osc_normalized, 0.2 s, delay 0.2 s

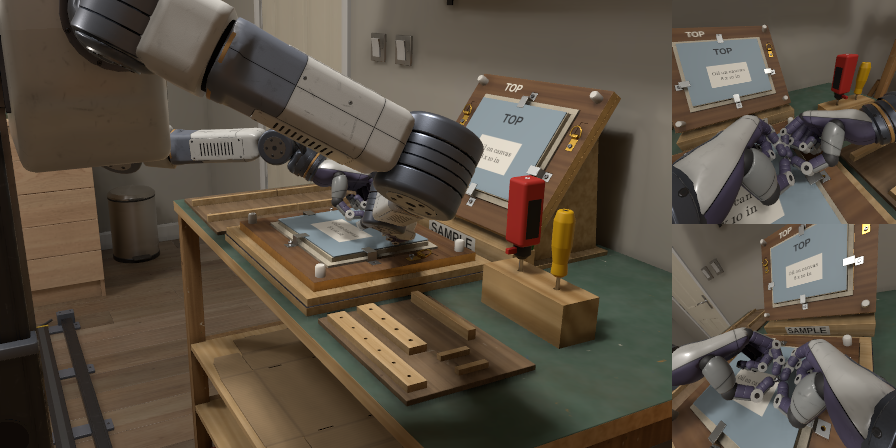R 530 104 97, -14 83 -54, 99 17 0, 0, tips 18 36 106, 20 53 107, 7 45 65, -10 42 58, -21 41 52. L 530 106 108, 10 -59 -80, -97 11 -20, 0, tips 17 -35 106, 19 -54 108, 6 -43 72, -9 -40 64, -21 -39 58. Base. Camera -82 -974 493, 43 85 -30, 89 -45 0

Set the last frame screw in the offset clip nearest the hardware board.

[0.000, 0.000, 0.000, 0.000, 0.000, 0.000, 0.89, 0.000, 0.009, -0.003, 0.000, 0.000, 0.000, 0.000, -0.001, 0.027, 0.000, 0.000, 0.008, 0.000, -0.002, 0.021, 0.000, 0.000, 0.000, 0.000, 0.000, 0.000, 1.00, 0.000, 0.000, 0.000, 0.000, 0.000, 0.000, 0.000, 0.000, 0.000, 0.000, 0.000, 0.000, 0.000, 0.000, 0.000, 0.000, 0.000, 0.000]
